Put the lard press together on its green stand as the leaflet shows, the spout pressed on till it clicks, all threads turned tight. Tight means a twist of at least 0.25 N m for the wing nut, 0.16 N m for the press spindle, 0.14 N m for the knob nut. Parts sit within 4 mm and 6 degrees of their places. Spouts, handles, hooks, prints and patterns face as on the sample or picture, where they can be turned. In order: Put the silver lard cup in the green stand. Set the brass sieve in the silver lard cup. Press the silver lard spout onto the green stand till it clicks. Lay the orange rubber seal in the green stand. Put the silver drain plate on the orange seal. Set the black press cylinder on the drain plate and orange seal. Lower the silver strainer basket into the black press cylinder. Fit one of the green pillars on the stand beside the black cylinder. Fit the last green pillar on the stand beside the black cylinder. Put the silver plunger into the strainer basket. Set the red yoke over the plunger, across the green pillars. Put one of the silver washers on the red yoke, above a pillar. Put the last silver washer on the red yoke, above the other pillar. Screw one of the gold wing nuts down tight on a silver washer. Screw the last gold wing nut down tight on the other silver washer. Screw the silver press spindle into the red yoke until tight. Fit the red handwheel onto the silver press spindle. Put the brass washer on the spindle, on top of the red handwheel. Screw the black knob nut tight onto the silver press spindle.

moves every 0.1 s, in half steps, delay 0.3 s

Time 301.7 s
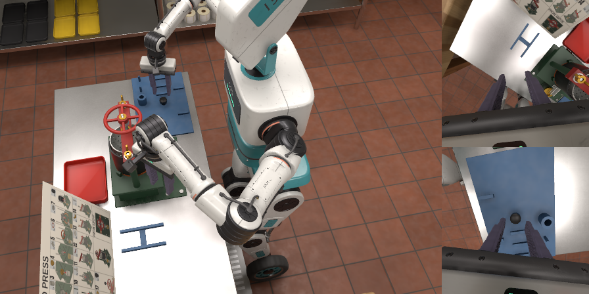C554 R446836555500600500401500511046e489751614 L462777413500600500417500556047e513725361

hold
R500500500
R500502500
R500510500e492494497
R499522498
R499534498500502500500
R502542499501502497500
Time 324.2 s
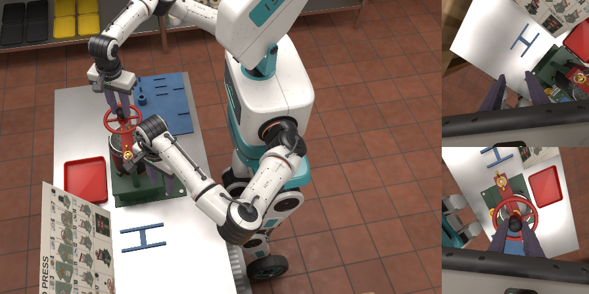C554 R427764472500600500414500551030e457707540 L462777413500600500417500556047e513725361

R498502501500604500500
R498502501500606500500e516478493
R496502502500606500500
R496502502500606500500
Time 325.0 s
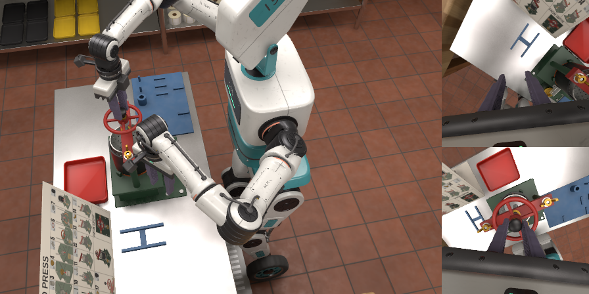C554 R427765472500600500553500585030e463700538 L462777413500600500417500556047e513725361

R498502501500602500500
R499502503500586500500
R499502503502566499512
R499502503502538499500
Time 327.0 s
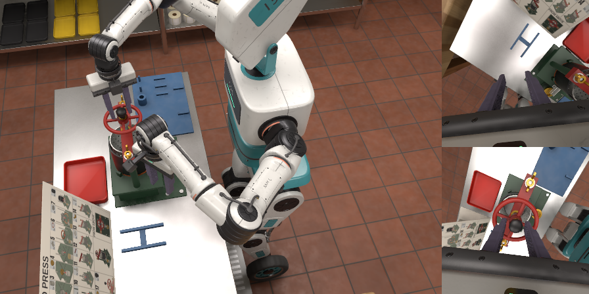C554 R426765472500600500580500561042e461702539 L462777413500600500417500556047e513725361

R500502500500396500500e488518503
R500500500500396500500
R500500500500394500500
R500500500500394500500e491514500
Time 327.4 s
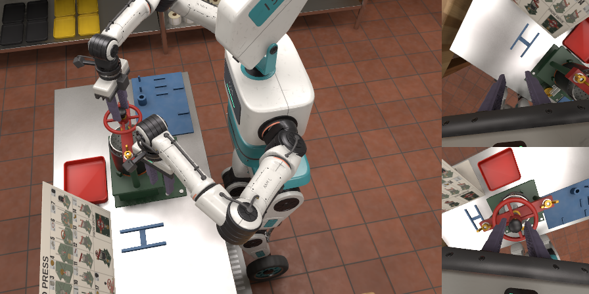C554 R426765472500600500512500599042e458706540 L462777413500600500417500556047e513725361

R500500500501396502500
R502500499501396502500
R500500500500394500500e491516500
R498500501500394500500
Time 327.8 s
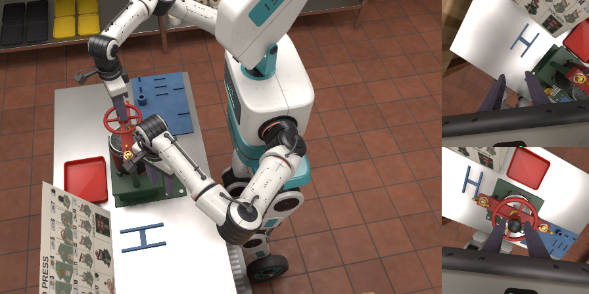C554 R426765472500600500438500578042e456710540 L461777413500600500417500556047e513725361

R500500500500396500500
R500502500500396500500e493512499
R500500500500396500500
R500500500500394500500
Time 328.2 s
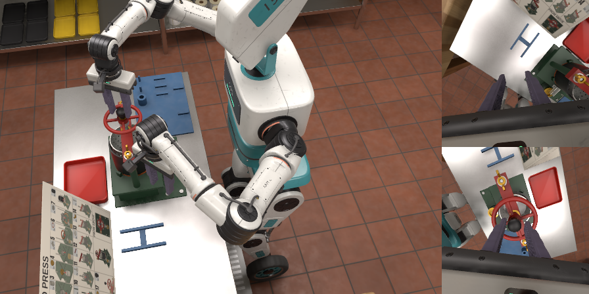C554 R426765472500600500401500510042e453714540 L462777413500600500417500556047e513725361

R500500500500394500500e495512498
R500500500500396500500
R500500500501396502500
R500502500501394502500e496510500
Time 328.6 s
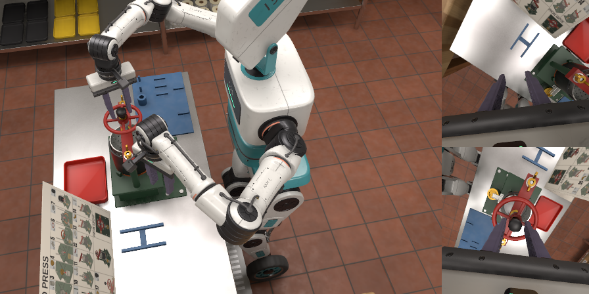C554 R426765472501600500423500436042e452717540 L462777413500600500417500556047e513725361

R500500500500394500500
R500498500500394500500e503496501
R500500500500398500500e504490500
R500500500500414500500
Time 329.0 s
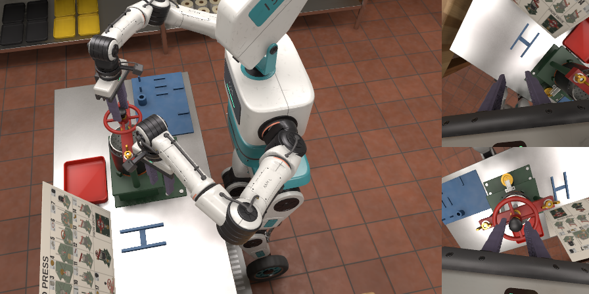C554 R426765472500600500491500400042e451719539 L462777413500600500417500556047e513725361

R500500500500434500479
R500502500500462500500
R502500499500486500500
R500500500500496500500
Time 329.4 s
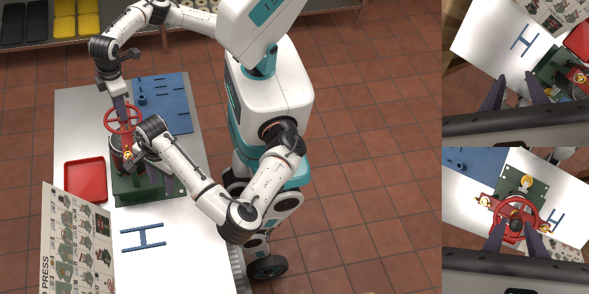C554 R426765472500600500557500418042e451719539 L462777413500600500417500556047e513725361

hold
hold
hold
hold
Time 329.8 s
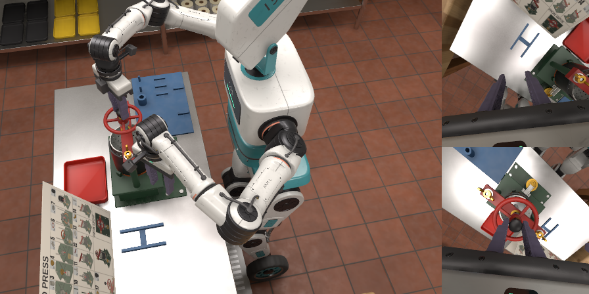C554 R427765472500600500567500426030e451719539 L462777413500600500417500556047e513725361

R498500501500526500500
R498500501500556500500e504492505
R498500501500580500500
R498500501500596500500e506486504
R498500501500604500500
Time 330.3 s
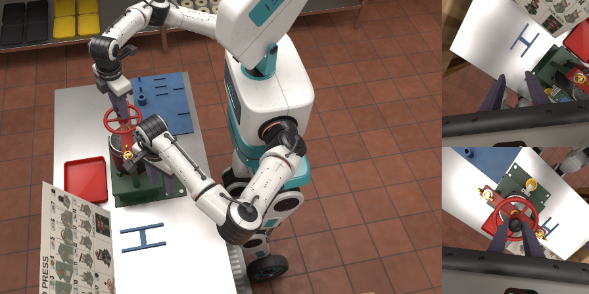C554 R427765472500600500557500418030e451719539 L462777413500600500417500556047e513725361

R498500501500606500500e508486503 L500500500
R498500501500606500500
R498500501500606500500e508484503
R498500501500606500500
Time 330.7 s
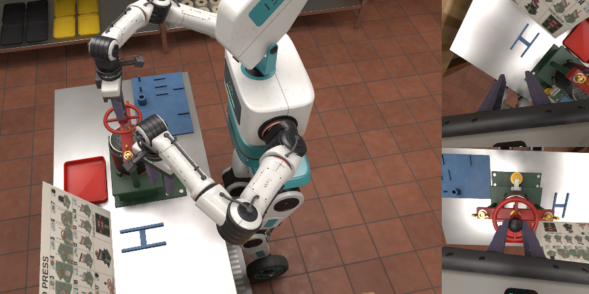C554 R427765472500600500488500401030e452716540 L462777413500600500417500556047e513725361

R498500501500606500500
R498500501500606500500e510484502
R498500501501604502500
R498500501501604502500e511482500
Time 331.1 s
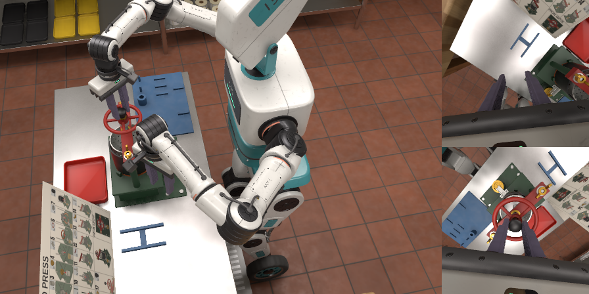C554 R427765472500600500421500439030e454713540 L462776413500600500417500556047e513725361

R498500501500606500500
R498500501500606500500e511480500
R498500501501606502500
R498500501501606502500
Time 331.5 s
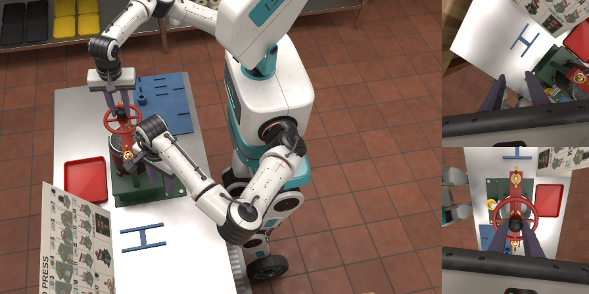C554 R427765472500600500401500514030e456710540 L462777413500600500417500556047e513725361

R498500501500604500500e514480496
R498500501500604500500
R498500501501606502500e516478493
R498500501502606499500
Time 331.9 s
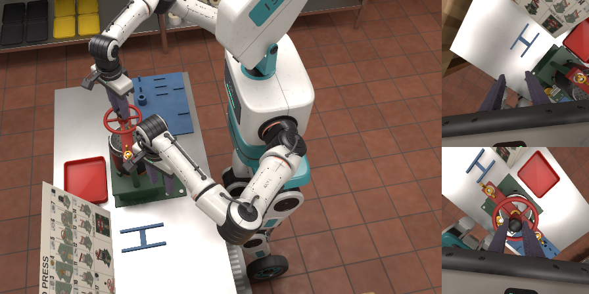C554 R427765472500600500441500581030e458705540 L462777413500600500417500556047e513725361

R498500501502606499500e516480491
R498500501501606502500
R498500501501604502500e518480490
R496500502500604500500e510490493
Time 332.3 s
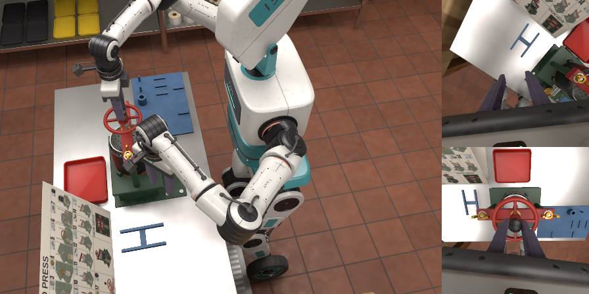C554 R427765472501600500516500599030e461701538 L462777413500600500417500556047e513725361

R496500502502606499500
R498500501502606499500e499500498
R498500501500602500500
R499500503500586500500
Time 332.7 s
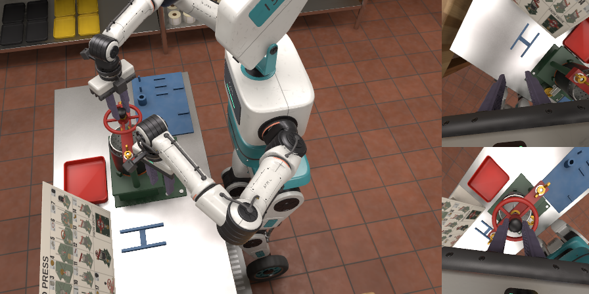C554 R427765472500600499582500558030e464698537 L462777413500600500417500556047e513725361

R498500501502566499512
R498500501502538499500
R498500501500516500500
hold
